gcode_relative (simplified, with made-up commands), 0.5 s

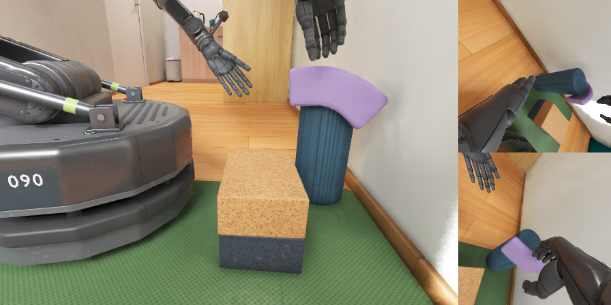R 514 -139 383, 19 -9 -98, 63 77 6, 52, tips 15 13 124, 21 80 125, 4 81 125, -12 81 122, -27 83 109. L 390 146 344, 3 -97 -25, -67 -21 72, 30, tips 56 -104 75, 27 -143 97, 5 -154 102, -18 -144 98, -39 -123 86. Camera 243 -662 372, 16 93 -34, 98 -17 0

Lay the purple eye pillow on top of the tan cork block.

T1 G91 G1 X49.3 Y19.5 Z-4.4 A1.9 B0.1 C5.1 S52.3
T2 G91 G1 X0.0 Y0.0 Z0.0 A0.0 B0.0 C0.0 S29.2
